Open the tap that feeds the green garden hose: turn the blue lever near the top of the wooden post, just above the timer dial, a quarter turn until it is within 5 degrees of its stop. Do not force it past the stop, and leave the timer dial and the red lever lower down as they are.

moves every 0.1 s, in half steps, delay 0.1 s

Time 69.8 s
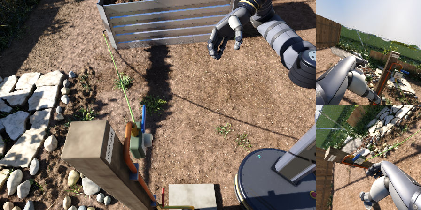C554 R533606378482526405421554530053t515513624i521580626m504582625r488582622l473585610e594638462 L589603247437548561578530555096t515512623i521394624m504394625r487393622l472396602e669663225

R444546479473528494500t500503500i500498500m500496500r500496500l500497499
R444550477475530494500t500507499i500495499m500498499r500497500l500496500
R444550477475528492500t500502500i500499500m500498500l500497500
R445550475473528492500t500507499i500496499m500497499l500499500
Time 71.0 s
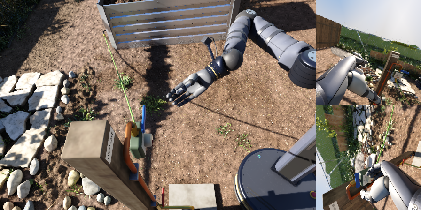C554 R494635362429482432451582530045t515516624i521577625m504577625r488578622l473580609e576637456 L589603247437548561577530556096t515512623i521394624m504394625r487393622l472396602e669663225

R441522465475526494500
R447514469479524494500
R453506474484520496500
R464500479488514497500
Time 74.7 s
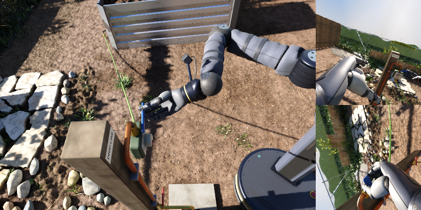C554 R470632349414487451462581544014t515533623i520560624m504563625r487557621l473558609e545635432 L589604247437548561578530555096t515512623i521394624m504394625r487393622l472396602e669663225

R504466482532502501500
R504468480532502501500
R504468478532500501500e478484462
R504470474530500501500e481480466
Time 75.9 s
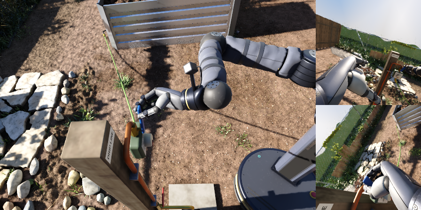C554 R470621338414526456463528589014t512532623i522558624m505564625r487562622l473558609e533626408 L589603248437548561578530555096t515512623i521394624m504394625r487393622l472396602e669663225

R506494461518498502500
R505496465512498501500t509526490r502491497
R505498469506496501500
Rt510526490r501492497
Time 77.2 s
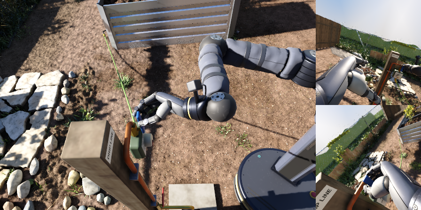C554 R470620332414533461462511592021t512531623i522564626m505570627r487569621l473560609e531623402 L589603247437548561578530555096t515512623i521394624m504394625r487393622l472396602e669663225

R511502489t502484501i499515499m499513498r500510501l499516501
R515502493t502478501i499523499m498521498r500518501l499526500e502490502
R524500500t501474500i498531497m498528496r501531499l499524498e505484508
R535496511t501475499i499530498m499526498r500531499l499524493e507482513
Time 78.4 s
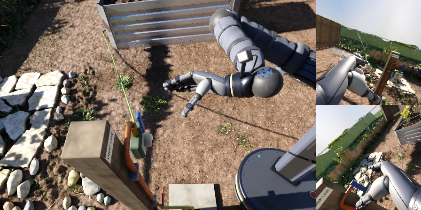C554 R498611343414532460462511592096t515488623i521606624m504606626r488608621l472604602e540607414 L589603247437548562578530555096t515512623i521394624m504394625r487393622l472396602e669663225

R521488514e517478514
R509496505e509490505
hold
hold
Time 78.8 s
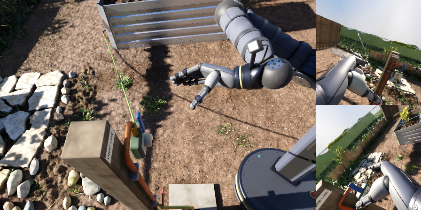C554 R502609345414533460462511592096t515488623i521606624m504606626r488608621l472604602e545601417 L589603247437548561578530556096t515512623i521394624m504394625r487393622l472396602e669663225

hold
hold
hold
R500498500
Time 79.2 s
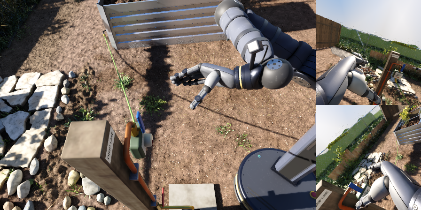C554 R502609345414533461462511592096t515488623i521606624m504606626r488608621l472604602e545601417 L589603247437548561578530556096t515512623i521394624m504394625r487393622l472396602e669663225

hold
hold
hold
hold
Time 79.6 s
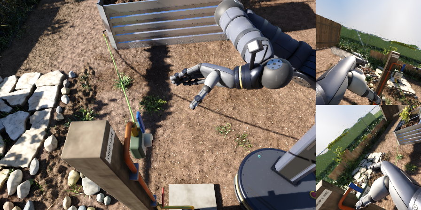C554 R502609345414533461462511592096t515488623i521606624m504606626r488608621l472604602e545601417 L589603247437548561578530556096t515512623i521394624m504394625r487393622l472396602e669663225

done
